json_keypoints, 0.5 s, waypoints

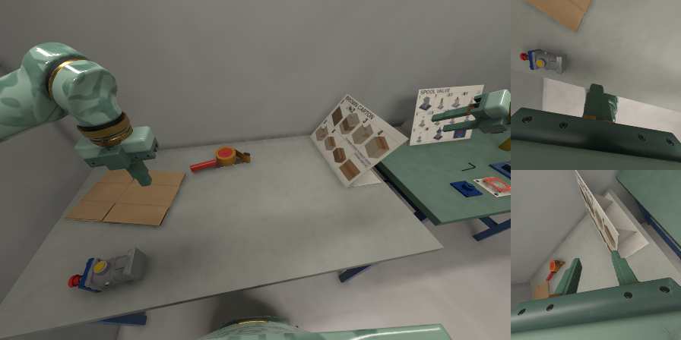R 552 -583 375, 69 27 -67, -15 -85 -50, 50. L 401 234 344, 0 0 -100, 17 -98 0, 0. Base. Head -3 46. Camera 133 -5 639, 69 -4 -72, -5 -100 0
{"right": {"points": [468.5, -615.4, 455.6, 557.0, -553.4, 392.7, 546.3, -613.6, 357.7]}, "left": {"points": [401.1, 233.9, 463.7, 402.8, 224.2, 343.7, 399.3, 243.9, 343.8]}, "base": [0.0, 0.0, 0.000], "head": [-0.054, 0.800]}

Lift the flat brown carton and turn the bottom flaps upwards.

{"right": {"points": [467.9, -615.0, 456.1, 556.5, -553.0, 393.3, 545.8, -613.1, 358.3]}, "left": {"points": [400.7, 234.2, 463.8, 402.4, 224.5, 343.8, 398.9, 244.2, 343.8]}, "base": [-19.0, 115.1, -0.149]}
